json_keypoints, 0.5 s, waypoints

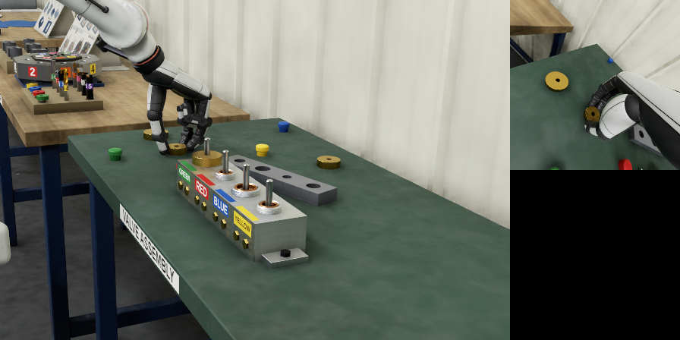R 562 -129 871, -1 0 -100, 99 -12 -1, 36, tips 21 37 177, 34 93 178, 9 95 178, -14 57 87, -30 57 78. Base. Camera -371 -1202 1275, 71 64 -31, 68 -73 3
{"arm": {"points": [562.9, -129.1, 991.4, 534.4, -125.5, 871.7, 589.6, -131.9, 871.2], "thumb": [21.4, 37.3, 176.8], "index": [34.0, 93.3, 178.2], "middle": [8.5, 95.3, 177.9], "ring": [-13.6, 57.2, 87.0], "little": [-29.7, 56.9, 78.4]}, "base": [0.0, 0.0, 0.000]}

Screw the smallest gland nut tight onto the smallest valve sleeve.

{"arm": {"points": [563.1, -129.6, 998.0, 541.9, -126.9, 878.1, 582.5, -132.0, 877.8], "thumb": [22.4, 50.4, 173.7], "index": [33.1, 86.3, 176.3], "middle": [8.5, 89.2, 175.9], "ring": [-14.7, 58.9, 80.7], "little": [-30.3, 59.1, 72.4]}, "base": [0.0, -0.2, 0.000]}
